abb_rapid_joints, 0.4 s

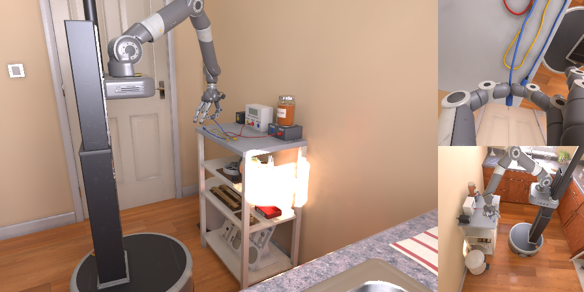R joints -15 52 20 100 -39 41 -163, 523 280 924, -4 -2 -100, -91 -41 4, 0, tips 0 -14 157, 30 102 173, 0 8 160, -30 97 175. Torso joints 918. Base. Camera -11 -1358 1292, 32 90 -30, 94 -34 -1
MoveAbsJ [-15.2,52.3,20.3,99.9,-38.8,41.3,-162.5], vmax, fine, tool0;
g_MoveTo 0.0;
Set_thumb [0.0,-13.5,157.5];
Set_index [30.3,102.4,173.2];
Set_middle [0.0,8.3,159.8];
Set_ring [-30.3,97.0,175.2];
Set_torso [917.8];
Set_base [0.0,0.0,0.0];

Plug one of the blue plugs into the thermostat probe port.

MoveAbsJ [-11.4,50.9,20.2,100.2,-33.8,41.4,-156.1], vmax, fine, tool0;
Set_thumb [0.0,-9.9,155.5];
Set_index [30.3,97.2,175.2];
Set_middle [0.0,3.2,156.6];
Set_ring [-30.3,94.7,176.3];
Set_base [0.1,0.0,0.0];
